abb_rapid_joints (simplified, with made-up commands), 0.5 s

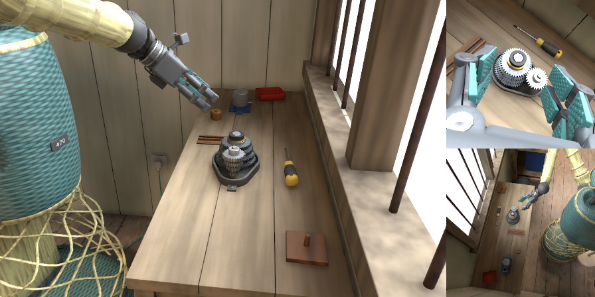R joints 132 27 75 133 74 54 82, 558 128 219, 58 42 -70, 59 -81 0, 70. Torso joints 462. Camera 855 -630 521, -27 83 -49, 95 31 0
MoveAbsJ [132.0,27.4,74.6,132.8,73.8,54.2,82.3], v10, fine, tool0;
g_MoveTo 69.5;
Set_torso [461.5];

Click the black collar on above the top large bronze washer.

MoveAbsJ [133.0,28.6,75.3,134.3,75.3,54.7,82.0], v40, fine, tool0;
